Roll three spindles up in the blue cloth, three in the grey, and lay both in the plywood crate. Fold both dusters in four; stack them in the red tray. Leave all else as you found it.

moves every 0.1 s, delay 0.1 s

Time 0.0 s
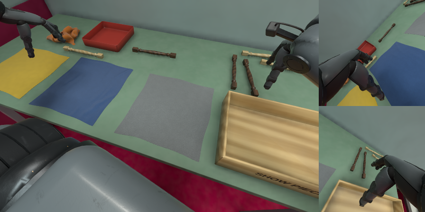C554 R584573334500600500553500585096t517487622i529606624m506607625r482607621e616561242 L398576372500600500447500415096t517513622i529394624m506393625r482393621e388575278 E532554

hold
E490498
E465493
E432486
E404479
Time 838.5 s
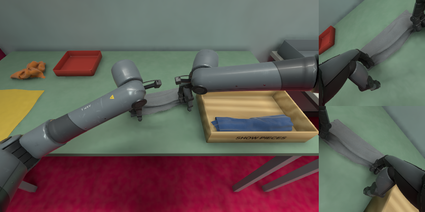C549 R529618358506595471478530593061t516509624i527586625m506586625r484585621e599536295 L479618345507595470522470407059t517490624i527415625m506415624r484416621e408591286 E500549

R495492520508498502500t501483499i501513500m500516500r498517500 L496493519509498502500t500518499i501487500m500483500r499484500
R496494521508498502500 L496494520509498502500i501492500m500488500r499490500
R497496520508498502500i501506499 L496496519508499502500i501494499r499493500
R496498519507499502500i500503499 L496499518507499502500
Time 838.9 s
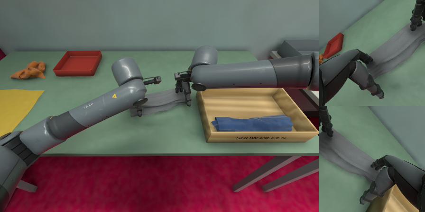C549 R527615367504598482475519595096t517490623i529602625m506604625r482604621e598536296 L477616353504598483525482405096t517510623i529398625m506396625r482398621e408589287 E500549

R495500518506499502500m500501500 L496500516506499501500
R496502517506499501500 L496502515506499501500
R496504516506499501500 L496504515505499502500
R497505515505499502500 L497505515505499501500
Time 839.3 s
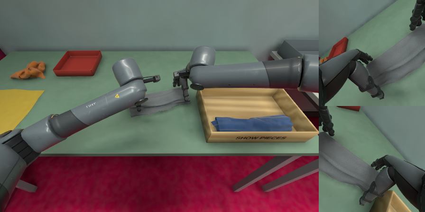C549 R525615375503600491473509596096t517489622i529604624m506605625r482605621e596539298 L475616361502600492527491404096t517511622i529396624m506395625r482395621e409588288 E500549

R497504516504500502500 L497505515505500501500
R497503514504500501500e493503505 L497504513504500501500
R497503512504500501500 L497503511503500501500
R498502508 L498502508503499501500
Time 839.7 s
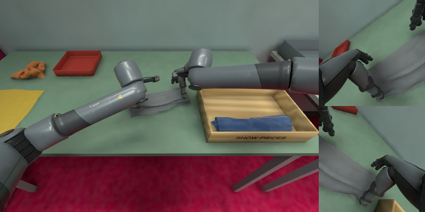C549 R524617382501600497472503596096t517489622i529604624m506605625r482605621e594541300 L474618367500600498527498404096t517511622i529395624m506395625r482395621e409588289 E500549

R499502504502500500500 L499501505
R500501502 L500501502501500500500
L500500500
R500500500
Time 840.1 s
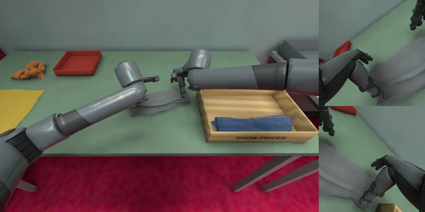C549 R523618384500600500472501596096t517489622i529604624m506605625r482605621e593543301 L473619369500600500528500404096t517511622i529395624m506395625r482395621e410588289 E500549

hold
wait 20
Rt500507501i500496501m500498500r500498500 Lt500493501i500505501m500502500r500502500
Rt500509501i499492501m500495500r500496500 Lt500492501i499507501m500505500r500504500
R500501500r500496500 L500501500t500493501i499506500r500504500
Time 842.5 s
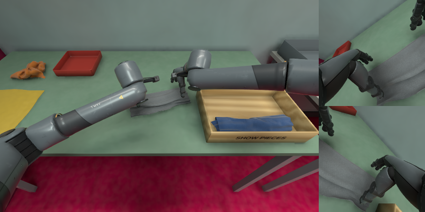C549 R523618384500600500472501596093t517493623i529602625m506604625r482603621e593543301 L473619369500600500528500404093t517507623i529399625m506396625r482396621e409588289 E500549

R500503499m500495500r500496500 L500503500i500504500m500505500r500504500
R501504498m500495500r500496500 L500504500m500505500r500504500
R501505498500500501500t499503501i500499500m500499500r500496500 L501504500500501500500t500496501m500501500r500504500
R501505499500501501500t499500500m500498500 L501505500t499500500m500502500r500503500
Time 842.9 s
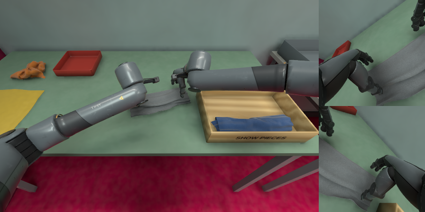C549 R523619384500600499472501596082t517498623i528596625m506597625r483598621e593543300 L473620369500600500528500404082t517502624i528404625m506403625r483402621e410588289 E500549

R501505499 L500505500500501499500t500501500
R500505499 L500505500
R500505499t500499500i500501500 L500505500e498498500
R500504499 L500505500
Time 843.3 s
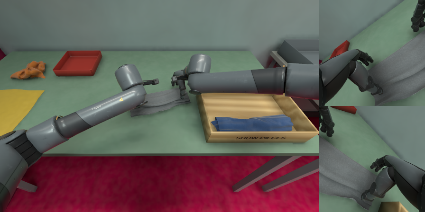C549 R524622383499600499473500596081t517498624i528595625m506596625r483596621e593545300 L474622370501600500526500404082t517502624i528404625m506404625r483404621e409589288 E500549

R500504499 L499504500
R500504500 L499504500
R500504500 L500504500
R500504500 L500505499
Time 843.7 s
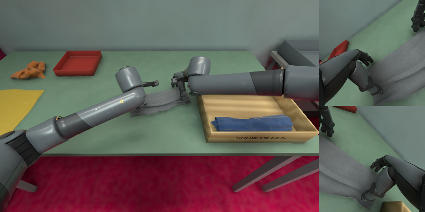C549 R524623383499600499473500596082t516497624i528596625m506596625r483596621e593546300 L473624370501600500526500404082t517503624i528404625m506404625r483404621e409589288 E500549

R500505500 L500505499
R500505500 L500504500
R500504500 L500504500
R500504500 L500504500
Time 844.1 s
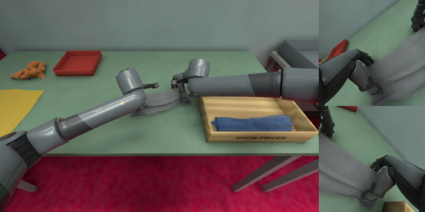C549 R524626383499600499473500596082t516497624i528596625m506596625r483596621e593547301 L473626370501600500526500404082t517503624i528404625m506404625r483404621e409589288 E500549

R500504499 L500503500
R500503499 L500503500
R500502500
L501501500
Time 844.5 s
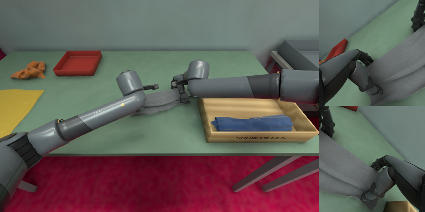C549 R524627383499600499473500596082t516497624i528596625m506596625r483596621e593548301 L473628370501600500526500404082t517503624i528404625m506404625r483404621e409590287 E500549

L500501500
R500500500
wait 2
Rt500504500i500497500m500496500r500497500 Lt500497500i500503500m500504500r500503500
Rt500509500i499491500m500491500r501491500 Lt500491500i499509500m500509500r501509500
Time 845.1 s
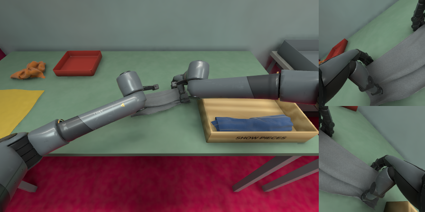C549 R524627383499600499473500596082t516497624i528596625m506596625r483596621e593549301 L473628370501600500526500404082t517503624i528404625m506404625r483404621e409590287 E500549

Rt500511500i499489500m500488500r501489500 Lt500489500i499511500m500512500r501511500
Rt500511500i499489500m500488500r501489500 Lt500489500i499511500m500512500r501511500
Rt500501500i500500499m500499500r500495500 Lt500492500i500504500m500505500r500505500
Rt500506500i500498500m500499500r500496500 Lt500497500i500504500m500505500r500505500
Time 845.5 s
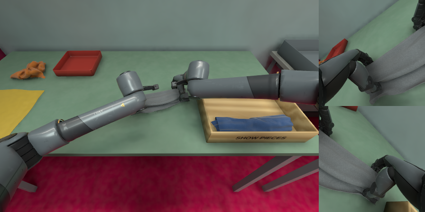C549 R524627383499600499473500596061t517507624i527586625m506585625r484585621e593549301 L473628370501600500526500404061t517493624i527415625m506415625r484415621e409590287 E500549

Rt501511499i500495500m500497499r500497500 Lt500502500
Rt501513499i500493500
Rt501512499m500495499r500498500 Lt500498500i500500499m500501500r500503500
Rt501512500i499492500r500498500 Lt500492500i500502500m500501500
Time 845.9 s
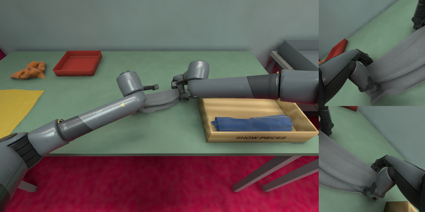C549 R524627383499600499473500596060t517509623i527586625m506586625r484581621e593548301 L473628370501600500526500404061t517495624i527418625m506418625r484420621e409590287 E500549

Lt500487500i500504500m500502499
Lt501486500i500506500m500504499
Rt501513499 Lr500501500
Lt501487499
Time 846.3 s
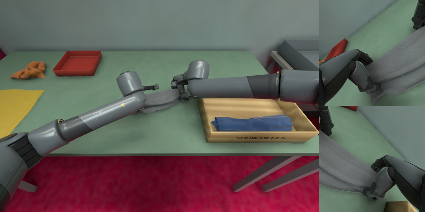C549 R524627383499600499473501596060t517509624i527586625m506585625r485579621e593548301 L473628370501600500526500404059t517493624i527417625m506417625r485422621e409590287 E500549

hold
R500501500501500500500
Rm500495500 Li499508499r500501500
Lt501487499m500506499
